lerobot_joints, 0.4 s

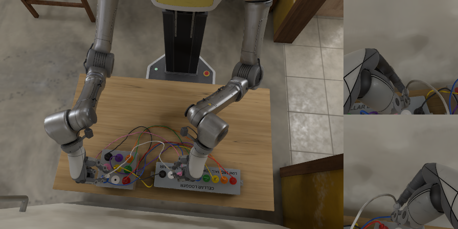R joints 37 16 1 90 31 -79 35, 775 -217 204, 9 56 -83, 99 -16 0, 2, tips 16 37 135, 17 63 136, 7 48 68, -11 47 60. L joints 35 12 -27 95 18 -70 64, 732 27 165, 9 -55 -83, -98 -17 1, 0, tips 17 -39 133, 18 -62 134, 7 -49 68, -11 -46 60. Torso joints 831. Base. Camera 805 27 1045, -31 -4 -95, -10 99 -1
{"right_j1.pos": 37.2, "right_j2.pos": 15.6, "right_j3.pos": 1.0, "right_j4.pos": 90.4, "right_j5.pos": 31.2, "right_j6.pos": -78.5, "right_j7.pos": 35.4, "right_grip.pos": 2, "right_thumb_x.pos": 16.3, "right_thumb_y.pos": 37.5, "right_thumb_z.pos": 135.0, "right_index_x.pos": 16.9, "right_index_y.pos": 62.7, "right_index_z.pos": 136.4, "right_middle_x.pos": 7.0, "right_middle_y.pos": 48.4, "right_middle_z.pos": 68.0, "right_ring_x.pos": -10.6, "right_ring_y.pos": 46.8, "right_ring_z.pos": 60.0, "left_j1.pos": 35.4, "left_j2.pos": 12.5, "left_j3.pos": -27.2, "left_j4.pos": 95.2, "left_j5.pos": 18.0, "left_j6.pos": -70.2, "left_j7.pos": 64.0, "left_grip.pos": 0, "left_thumb_x.pos": 16.7, "left_thumb_y.pos": -39.1, "left_thumb_z.pos": 133.4, "left_index_x.pos": 17.8, "left_index_y.pos": -61.9, "left_index_z.pos": 134.4, "left_middle_x.pos": 6.9, "left_middle_y.pos": -48.9, "left_middle_z.pos": 68.0, "left_ring_x.pos": -11.4, "left_ring_y.pos": -46.1, "left_ring_z.pos": 60.4, "t1.pos": 831.2, "forward.pos": 0.0, "left.pos": 0.0, "turn_left.pos": 0.0}

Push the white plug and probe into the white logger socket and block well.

{"right_j1.pos": 34.8, "right_j2.pos": 13.9, "right_j3.pos": 0.3, "right_j4.pos": 84.9, "right_j5.pos": 30.5, "right_j6.pos": -70.6, "right_j7.pos": 32.4, "right_grip.pos": 0, "right_thumb_x.pos": 18.3, "right_thumb_y.pos": 53.5, "right_thumb_z.pos": 130.0, "right_index_x.pos": 19.9, "right_index_y.pos": 47.7, "right_index_z.pos": 130.4, "right_middle_x.pos": 6.9, "right_middle_y.pos": 48.4, "right_middle_z.pos": 67.9, "right_ring_x.pos": -10.6, "right_ring_y.pos": 46.8, "right_ring_z.pos": 60.0, "left_j1.pos": 34.0, "left_j2.pos": 13.2, "left_j3.pos": -32.0, "left_j4.pos": 88.2, "left_j5.pos": 16.5, "left_j6.pos": -60.1, "left_j7.pos": 66.7, "left_grip.pos": 0, "left_thumb_x.pos": 17.6, "left_thumb_y.pos": -50.5, "left_thumb_z.pos": 129.6, "left_index_x.pos": 19.4, "left_index_y.pos": -50.8, "left_index_z.pos": 130.4, "left_middle_x.pos": 6.9, "left_middle_y.pos": -48.9, "left_middle_z.pos": 67.8, "left_ring_x.pos": -11.4, "left_ring_y.pos": -46.2, "left_ring_z.pos": 61.0, "t1.pos": 830.9, "forward.pos": 0.0, "left.pos": 0.0, "turn_left.pos": 0.0}
